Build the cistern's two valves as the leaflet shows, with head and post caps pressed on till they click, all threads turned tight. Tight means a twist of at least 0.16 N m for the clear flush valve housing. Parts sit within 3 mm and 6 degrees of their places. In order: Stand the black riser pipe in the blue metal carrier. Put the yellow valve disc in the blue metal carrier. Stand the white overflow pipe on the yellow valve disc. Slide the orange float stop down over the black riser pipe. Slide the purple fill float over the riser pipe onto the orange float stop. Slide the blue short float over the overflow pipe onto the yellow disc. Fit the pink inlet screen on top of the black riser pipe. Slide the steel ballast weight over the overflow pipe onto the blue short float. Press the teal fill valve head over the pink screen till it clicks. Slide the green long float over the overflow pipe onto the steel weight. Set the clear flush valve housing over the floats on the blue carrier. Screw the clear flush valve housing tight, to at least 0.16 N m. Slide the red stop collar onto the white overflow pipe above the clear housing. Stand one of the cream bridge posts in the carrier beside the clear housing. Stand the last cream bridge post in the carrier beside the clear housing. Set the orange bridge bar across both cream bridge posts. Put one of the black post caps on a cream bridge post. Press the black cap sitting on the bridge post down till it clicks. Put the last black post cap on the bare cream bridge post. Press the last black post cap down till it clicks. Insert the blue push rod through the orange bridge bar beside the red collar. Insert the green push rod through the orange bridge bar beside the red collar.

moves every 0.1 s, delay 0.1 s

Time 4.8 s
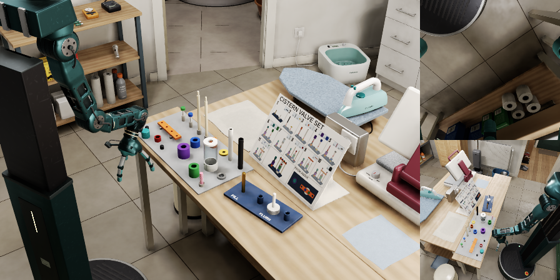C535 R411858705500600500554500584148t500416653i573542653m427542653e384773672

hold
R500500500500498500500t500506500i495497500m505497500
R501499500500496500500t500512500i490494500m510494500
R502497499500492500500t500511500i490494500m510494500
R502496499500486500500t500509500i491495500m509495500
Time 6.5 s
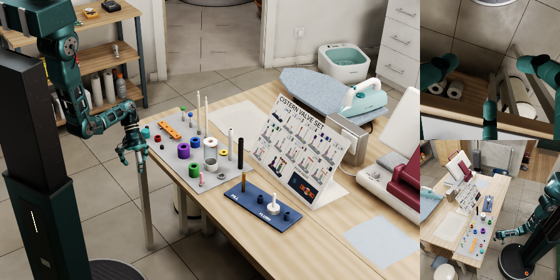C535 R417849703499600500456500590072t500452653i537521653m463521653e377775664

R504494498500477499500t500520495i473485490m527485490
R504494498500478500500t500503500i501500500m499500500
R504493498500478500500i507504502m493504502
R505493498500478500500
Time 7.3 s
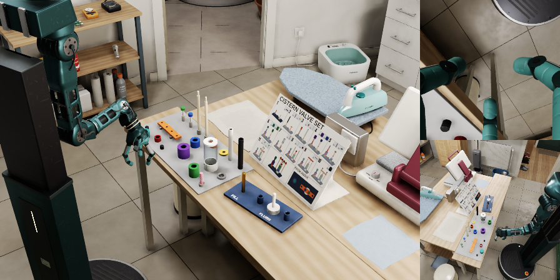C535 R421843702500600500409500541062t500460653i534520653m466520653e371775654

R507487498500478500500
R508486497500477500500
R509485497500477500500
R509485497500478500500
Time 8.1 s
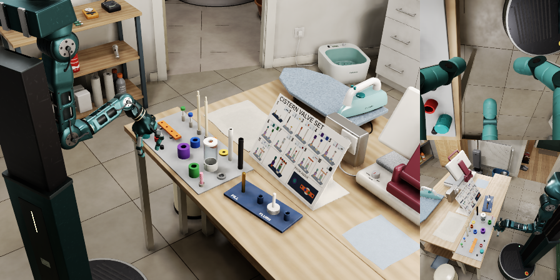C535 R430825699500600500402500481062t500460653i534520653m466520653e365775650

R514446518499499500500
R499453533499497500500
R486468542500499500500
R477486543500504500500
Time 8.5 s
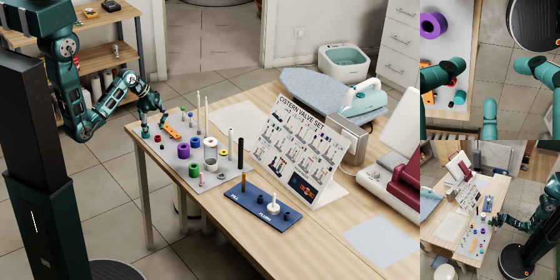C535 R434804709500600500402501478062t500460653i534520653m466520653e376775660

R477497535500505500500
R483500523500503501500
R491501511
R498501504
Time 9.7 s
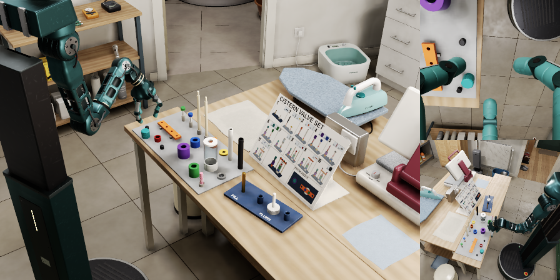C535 R429802722500600500401500487062t500460653i534520653m466520653e381774669

B514499457
R501500500 B515499450
B517499444
R500500499500501500500 B520499438
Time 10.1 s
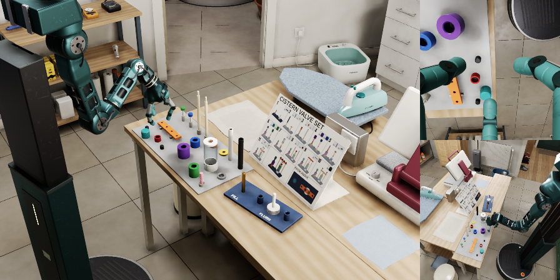C535 R443802717500600500400500500062t500460653i534520653m466520653e388774671

B522499433
R501501500 B522498428
B523498424
B525498423
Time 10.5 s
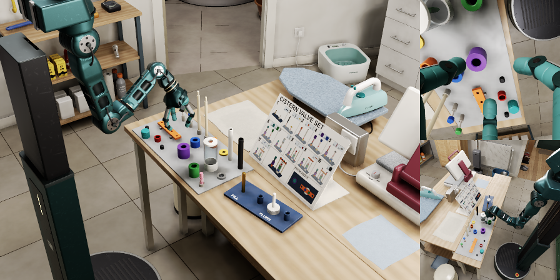C535 R464802705500600500403500523062t500460653i534520653m466520653e399774672

B525498421
B525498419
B525498419
B526498421
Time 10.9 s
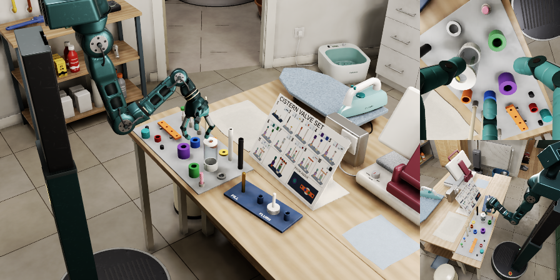C535 R484802687500600500411500546062t500460653i534520653m466520653e413774671

B525498422
B523498425
B522498429
B521498434
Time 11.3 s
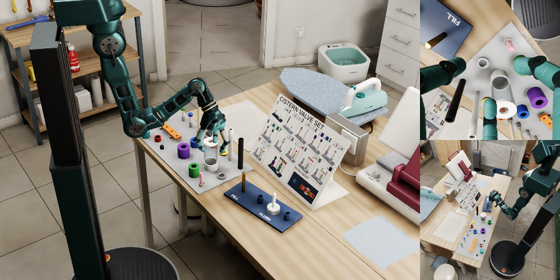C535 R499802665500600500424500565062t500460653i534520653m466520653e426774666

B520498439
B517499445
B515499452
B513499458
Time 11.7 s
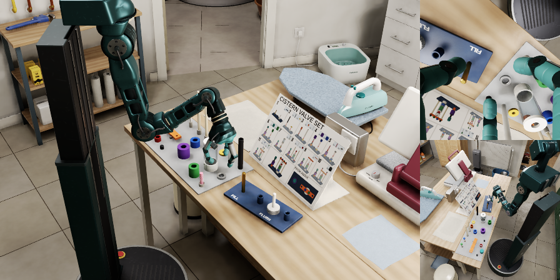C535 R506802646500600500437499578062t500460653i534520653m466520653e435774660

R499499501 B511499465
B508499474
B505499483
R500500501 B502499491
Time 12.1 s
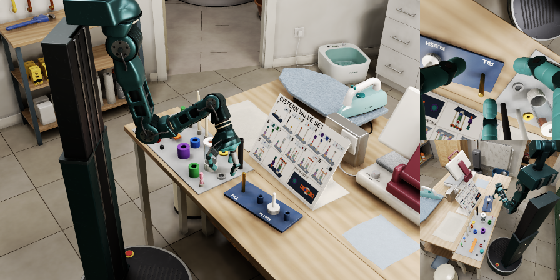C535 R508802636500600500445500584062t500460653i534520653m466520653e440774656

hold
hold
hold
R500500500500499500500
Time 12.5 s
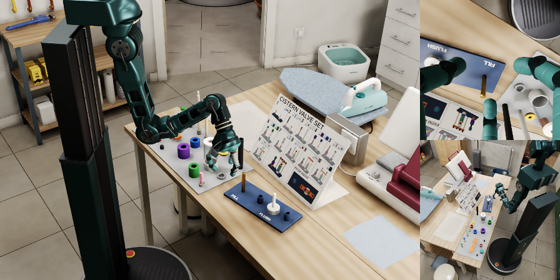C535 R508802635500600500446500584062t500460653i534520653m466520653e440774655

hold
hold
R501501506500498500500t500504500i497498500m503498500 B500500500
R503501515500496500500t500510500i492495500m508495500
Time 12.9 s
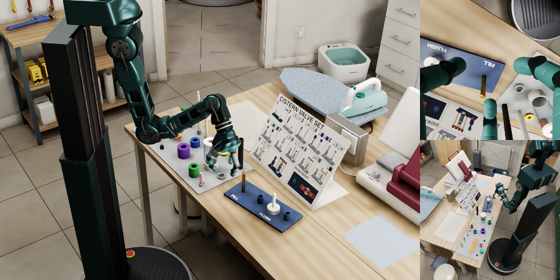C535 R509802635500600500445500583062t500460653i534520653m466520653e440774655

R507503528500493500500t500513500i489494500m511494500
R511504540500490500500t500504499i495497499m505497499
R513505551500488500500t500518493i478487490m522487490
R515506558500486500500t500503500i497498500m503498500
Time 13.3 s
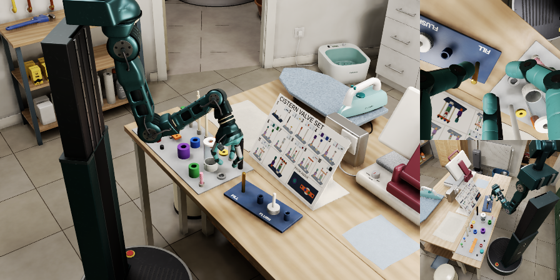C535 R512804649500600500435500576041t500471652i525514652m475514652e441774657

R516506561501485500500t500513496i485492494m515492494
R515506560501485500500t500494503i507504504m493504504
R515506560501485499500t500496502
R515506559501485499500
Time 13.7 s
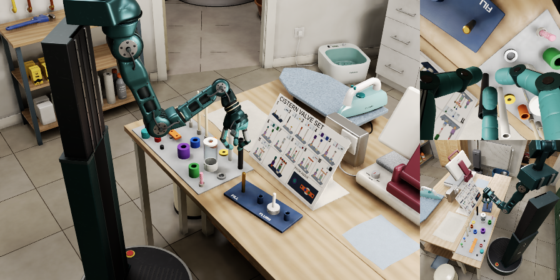C535 R519806675500600499420500559022t500479650i516509650m484509650e446773664

R513506554501487500500
R511505545501489500500
R508506530501492500500
R504506515501496500500
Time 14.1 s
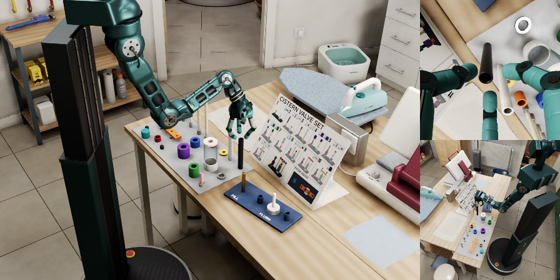C535 R524809697500600500410500543034t500475652i522513652m478513652e453769672

R501504505
hold
hold
R501506499t500502500i499499500m501499500
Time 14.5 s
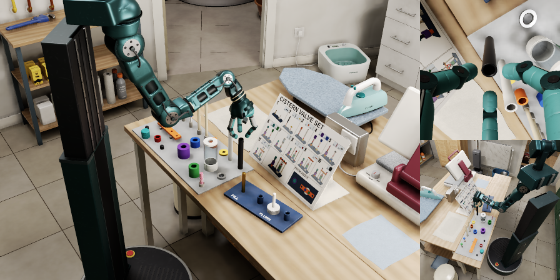C535 R525810700500600500409500542034t500475652i522513652m478513652e454769674

R502514499500499499500t500503499i497498499m503498499
R501526499t500501500i499499500m501499500
R500535499500500500500t500503499i496498499m504498499
R500537499t500508497i491495496m509495496
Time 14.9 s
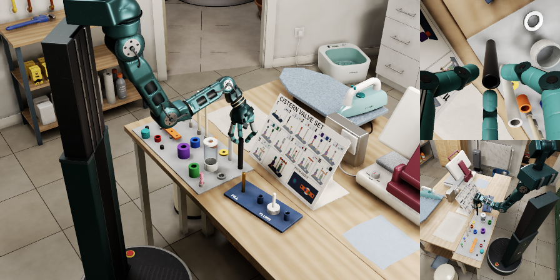C535 R526819699500600500409500541030t500477652i520512652m480512652e453769673

R500533500t500501500i499500500m501500500
R500524500t500503499i496498499m504498499
R500515500t500506498i492496497m508496497
R500507500t500511496i487493494m513493494
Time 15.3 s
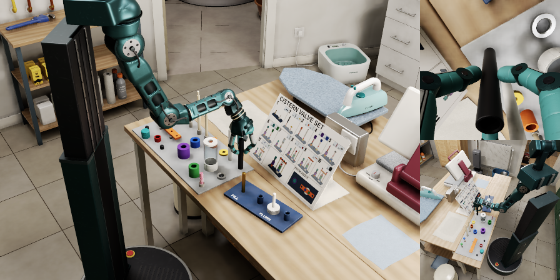C535 R526832699500600500409500541021t500481651i516509650m484509650e453769673

hold
hold
hold
hold
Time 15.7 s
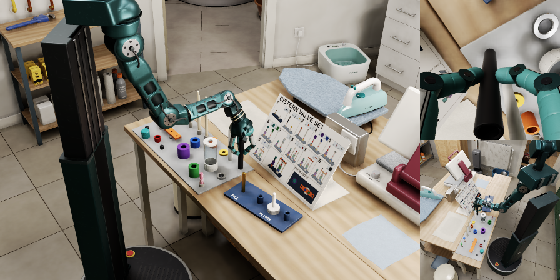C535 R525832699500600500409500541016t500483650i514508650m486508650e453769673

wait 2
R500500500
R500494500
R500485499
R500471495500501500500
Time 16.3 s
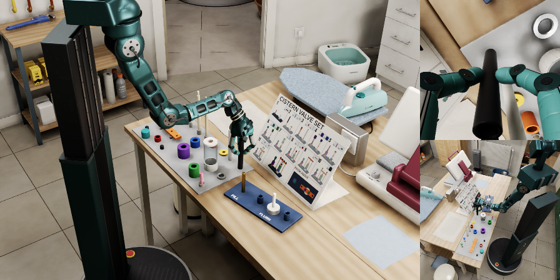C535 R526831699500600500409500541017t500483651i514508650m486508650e453769673

R500460487500502500500
R500455472500505500500
R501457458500507501500
R502463448500509501500
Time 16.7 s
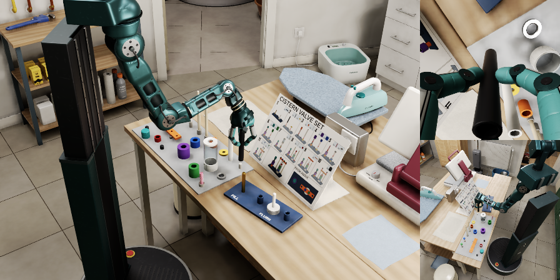C535 R526816693501600500410501545016t500483651i514508650m486508650e452770670

R502471444499510501500
R501484446499510500500
R501495452499509500500
R500503467499506501500
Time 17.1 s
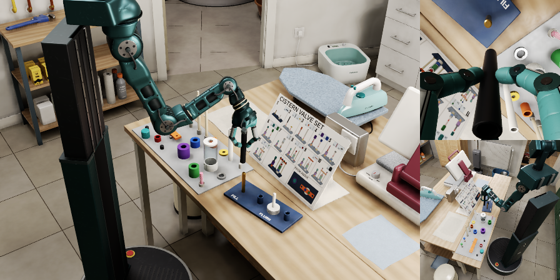C535 R526803670501600501418500557016t500483651i514508650m486508650e452771664

R501507482
R501506493500501500500
hold
hold
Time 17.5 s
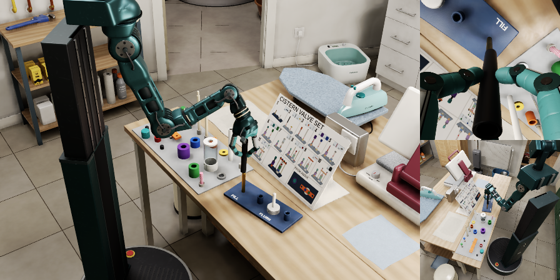C535 R526805660500600501421499561016t500483651i514508650m486508650e452771661

R500500500499500500500
hold
hold
R499501501499500498500
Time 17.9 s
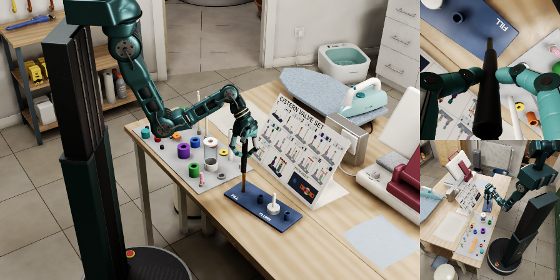C535 R526805660500600500421500562016t500483651i514508650m486508650e452771661

R499503502499500497500
R499506502
R500510501
R500518500
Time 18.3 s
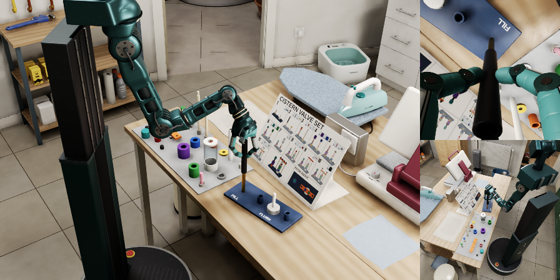C535 R526806661503600499421503562016t500483651i514508650m486508650e450772661

R500525500
R500533500
R500538500
R500534500
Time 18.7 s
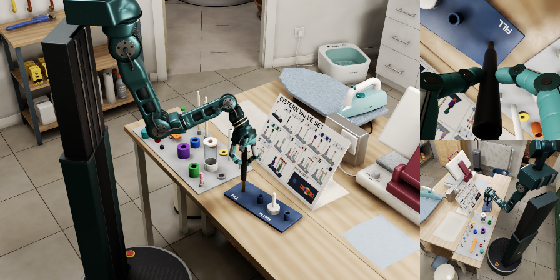C535 R526817661502600499421502562016t500483651i514508650m486508650e447773660

R500527500
R500518500
R500510500
R500504500
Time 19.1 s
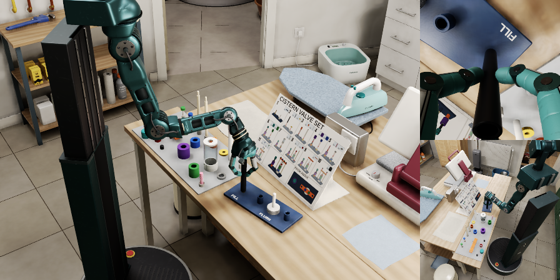C535 R526829661502600499421502562016t500483651i514508650m486508650e446773660

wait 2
Rt500507497i492496496m508496496
Rt500502499i497499499m503499499
Rt500499500i501500500m499500500
Rt500499500i501501500m499501500
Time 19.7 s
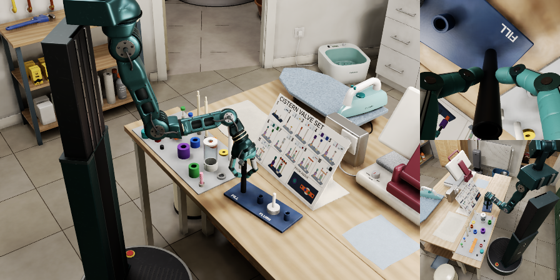C535 R526831661503600499421503562017t500483651i514508650m486508650e446773660

Rt500499500i501501500m499501500
hold
Rt500498500i502501500m499501500
R500497505t500491501i508504501m492504501
R500492512500499500500t500485501i514508502m486508502
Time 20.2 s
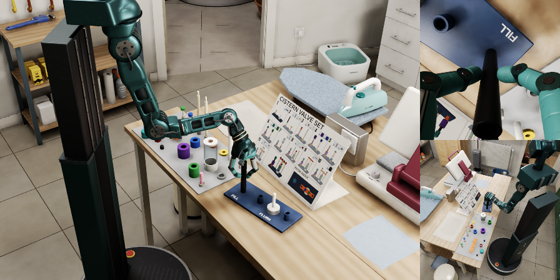C535 R526830661502600499421503562021t500480651i516509650m484509650e446773660

R500483524500498500500t500481501i518510502m482510502
R499476535500497501500t500485500m486508501
R497471545500496501500
R494470551500496501500i504502500
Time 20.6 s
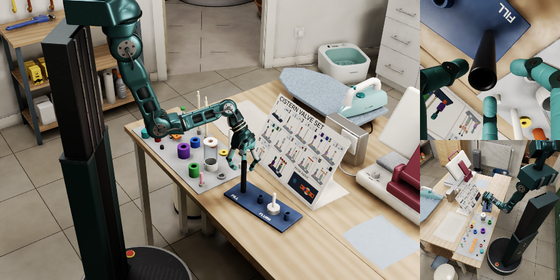C535 R526824670502600499420502559059t500461652i533519652m468519652e447772663

R491471554500495501500m498501500
R488474556501495501500
R484477556501495501500
R480480556501495501500
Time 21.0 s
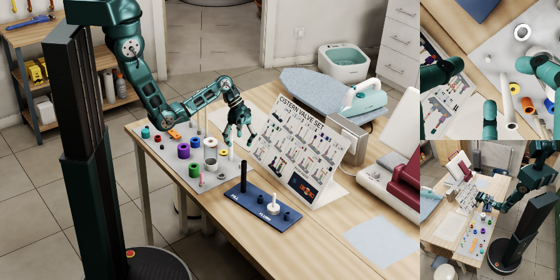C535 R522811694502600499416502554067t500458652i536521652m464521652e451770671

R476485555501495501500
R473492554501495501500
R473505548500495501500
R476519539500496501500
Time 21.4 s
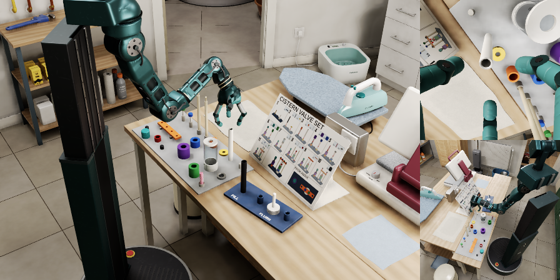C535 R512805718501600500412501547067t500458652i536521652m464521652e452767682

R485539522
R495554507
R500556499
R501548498
